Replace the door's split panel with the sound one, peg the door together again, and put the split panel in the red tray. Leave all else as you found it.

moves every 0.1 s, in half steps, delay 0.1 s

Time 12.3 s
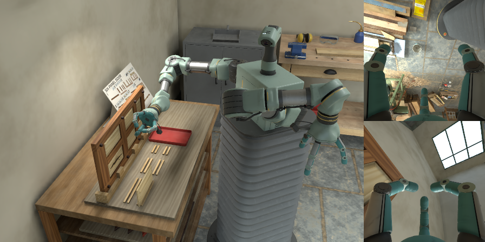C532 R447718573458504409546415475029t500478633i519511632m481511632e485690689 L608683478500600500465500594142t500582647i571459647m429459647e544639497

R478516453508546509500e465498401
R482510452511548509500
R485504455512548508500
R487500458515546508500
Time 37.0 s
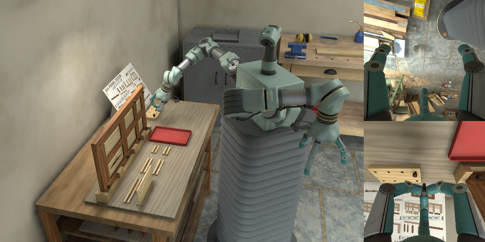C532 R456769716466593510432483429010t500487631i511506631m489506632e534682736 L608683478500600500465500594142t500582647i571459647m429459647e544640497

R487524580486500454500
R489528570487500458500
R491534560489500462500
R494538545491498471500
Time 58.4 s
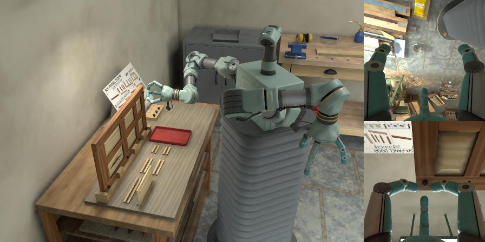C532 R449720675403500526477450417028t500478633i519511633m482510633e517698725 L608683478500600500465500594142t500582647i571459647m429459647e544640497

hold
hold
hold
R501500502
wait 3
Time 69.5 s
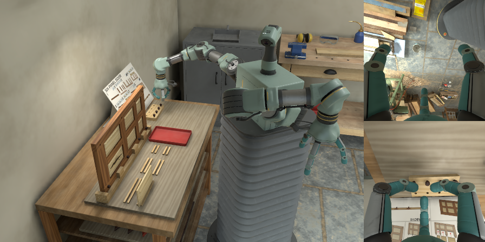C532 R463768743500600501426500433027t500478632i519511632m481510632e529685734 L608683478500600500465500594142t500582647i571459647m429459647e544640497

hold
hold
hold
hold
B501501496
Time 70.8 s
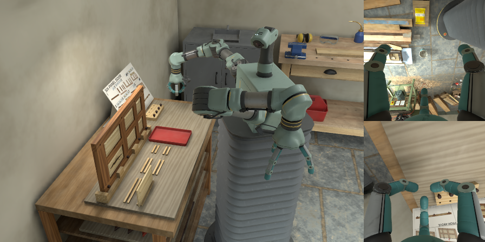C532 R494767760500600500412500453027t500478632i519511632m481510632e560684737 L570683469500600500489500599142t500582647i571459647m429459647e509640505

B521515424
B520514427
B518513432
B516512440
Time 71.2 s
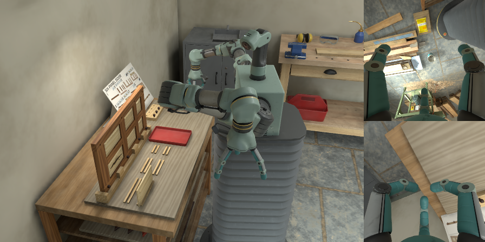C532 R525766770500600500403500474027t500478632i519511632m481510632e583684733 L535683470500600500511500599142t500582647i571459647m429459647e483640518

B514510449
B511508460
B507506473
B503503487
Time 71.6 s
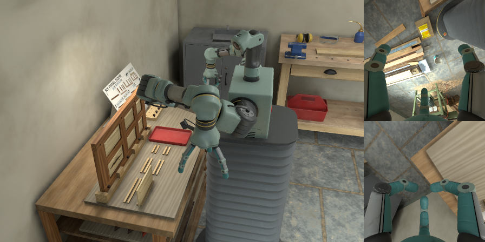C532 R545767773500600500401500488027t500478632i519511632m481510632e596684729 L512683475500600500525500597142t500582647i571459647m429459647e470640527

hold
hold
hold
hold
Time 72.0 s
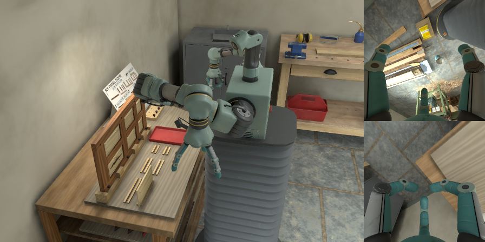C532 R548767773500600500401500489027t500478632i519511632m481510632e597684729 L511683475500600500526500596142t500582647i571459647m429459647e469640528

hold
hold
hold
hold
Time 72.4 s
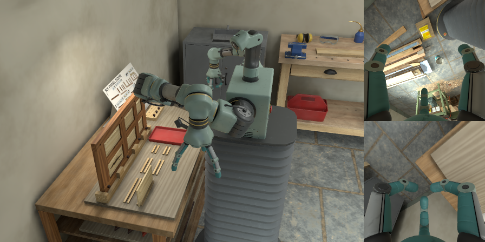C532 R547767773500600500401500489027t500478632i519511632m481510632e597684729 L510683475500600500526500596142t500582647i571459647m429459647e469640528

hold
hold
hold
hold
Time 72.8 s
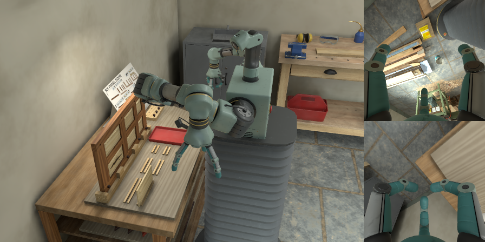C532 R547767773500600500401500489027t500478632i519511632m481510632e597684729 L511683475500600500526500596142t500582647i571459647m429459647e469640528

R491492487t500495500i505503500m495503500 L511486504498498491500t500494500i495503500m505503500
R479488473500502500500t500488503i513507505m488508505 L523472512496494483500t500488500i489506500m511506500
R458480452500504500500t500485509i515509512m485509512 L534458518494492471500t500488500i490506500m510506500
R442474433500506500500t500483514i513507512m487508512 L537450521494490463500t500491500i491505500m509505500
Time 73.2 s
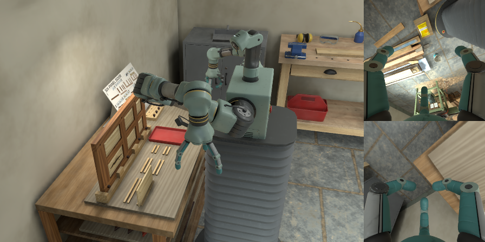C532 R544765770500600500400500490049t500468636i529516637m472516638e597684729 L514679477508600498524500597127t500571647i562464647m438464647e469641530

R425468414500506500500t500489510i509506509m490506509 L532444522495488457500t500494500i491506500m509506500
R416464403500508500500t500494505i505503504m495503504 L528444523493486456500t500495500i490506500m510506500
R408462397500508500500 L524444524495484454500t500495500i490506500m510505500
R408460397500510500500 L519444526495484454500t500494500i490505500m510505500
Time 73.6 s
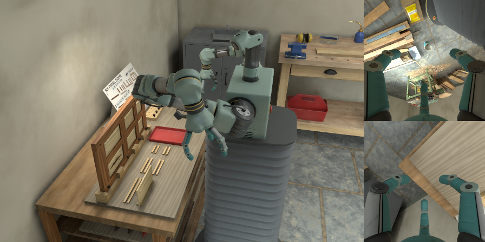C532 R530760755500600500400500494072t500457647i538522646m462522646e594685729 L520670481533594495516499599105t500564647i551471647m449471647e466646535

R407460395500508500500t500499500 L516442528495484454500t500493500i490505500m510506500
R410460396500510500500 L512442529495484454500t500492500i490506500m510506500
R410456396500510500500 L508442533495484454500t500491500i496502500m504503500e488538526
R411450397500510500500 L503444534495482454500t500491500i496503500m504502500e488540526
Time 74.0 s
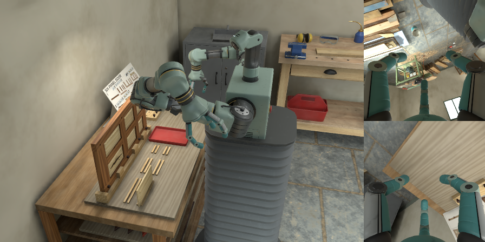C532 R514754738500600500400500500072t500456647i538522646m462522646e584690730 L522660487557582496507500600083t500555647i540477647m459477647e464653538

R412444399500510500500 L496444535496480456500t500491500
R413438403500510500500 L492446536496480456500t500492500
R418430405500510500500 L486446536495478457500t500496499i491505498m509505498
R419422406501510502500 L479448537495478457500t500497500i499500500m501501500
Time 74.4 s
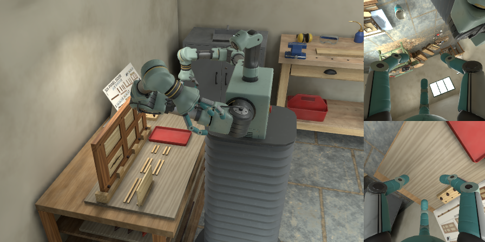C532 R499745722500600500400500506072t500456647i538522646m462522646e568692729 L521650494577564502496503600072t500545647i537479647m462478647e462659541

R422416409501510502500 L472450538496476459500t500499500
R424412412500510500500 L466454537496476459500
R427408415500512500500 L460458542496474459500i502499500m498499500
R430406415500512500500 L457462548494472460500e494542508
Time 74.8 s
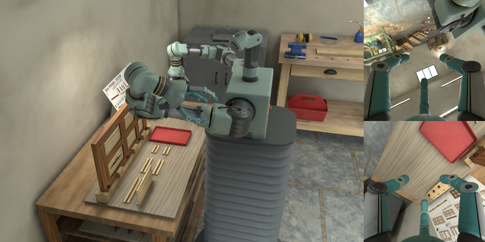C532 R485731707500600500401500512072t500456647i538522646m462522646e551686726 L516641501589544511483509598071t500544647i538478647m462478647e461666541

R430404415500512500500 L453468559494470463500e495540510
R430404415500512500500 L452472570492468467500e495540507
R427408415500510500500 L458476589491464471500e496546511
R423414414500510500500 L464478605490460477500e495556488
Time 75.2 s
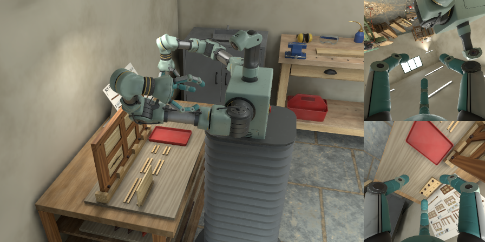C532 R472715693500600500402500518072t500456647i538522646m462522646e535674719 L507636514593526526468518593072t500544647i538478647m462478647e460673543

R417428410501510502500 L473486619491458487500e494572463
R409442407501508502500 L478494627490458495500e496578435
R402460405501506502500 L479504632490460504500e500574415
R399474405498506501500 L476516632489460509500e503556415
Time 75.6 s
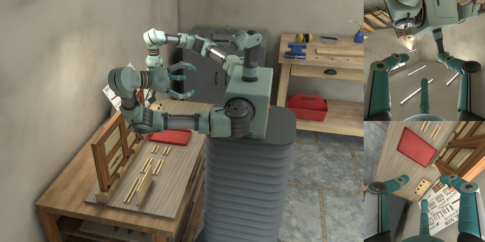C532 R456705678501600501403500523072t500456647i538522646m462522646e518665705 L502634535586523546449526582072t500544647i538478647m462478647e459683536

R399488408 L467528627487462516500e506538413
R404494414500504503500 L457538622486462520500e509524418
R418500423 L444548612481466524500
R432504434501502502500 L436556600477468528500
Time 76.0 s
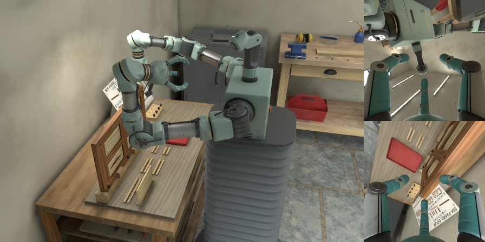C532 R439703664501600500403500526072t500456647i538522646m462522646e503663687 L495640557572535560431526567072t500544647i538478647m462478647e460688523

R454512450 L427566584472474529500e515476416
R469514464 L421572568468476530500e518464413
R486510481 L415576552465478530500e517458425
L411576540465480530500
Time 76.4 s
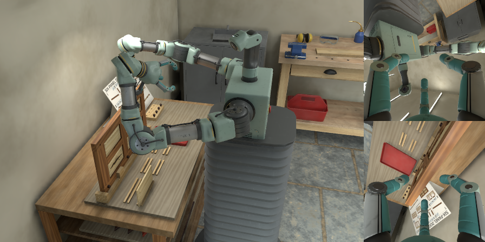C532 R432706656501600501404501526072t500456647i538522646m462522646e497665676 L481653569556557561418524552072t500544647i538478647m462478647e462683511

L407578533464484529500
L404578527462484530500
L401580520462486530500
L397578512461488531500
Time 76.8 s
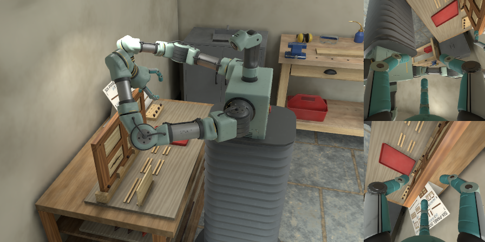C532 R432706656500600501404500526072t500456647i538522646m462522646e497665676 L464667574540576551410520540072t500544647i538478647m462478647e464675505

L395578507461490531500
L392576504461490531500
L392574501461492531500
L394572497460494530500
